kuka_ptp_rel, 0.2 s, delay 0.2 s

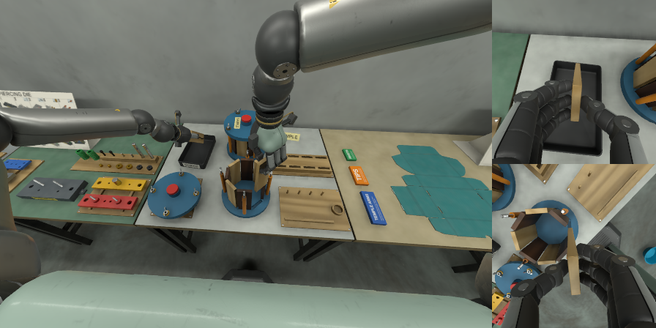R joints 132 14 -113 113 -65 34 -38, 438 -33 307, -1 -3 -100, -71 -71 3, 7, tips 0 -13 144, 23 12 146, 0 11 147, -23 11 146. L joints 102 50 -127 95 -26 -24 -145, 721 310 143, 70 -3 -71, -5 -100 0, 7, tips 0 16 144, 23 -10 146, 0 -9 146, -23 -9 146. Torso joints 768. Base. Camera 131 5 680, 63 3 -78, 5 -100 0

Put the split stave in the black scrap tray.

R: PTP_REL {A1 -2.30, A2 -0.58, A3 -1.34, A4 1.36, A5 1.66, A6 -4.16, A7 1.28}
R: GRIP(0.0)
L: PTP_REL {A1 -1.20, A2 -0.63, A3 -0.21, A4 -0.79, A5 -0.68, A6 1.24, A7 0.28}
L: GRIP(0.0)
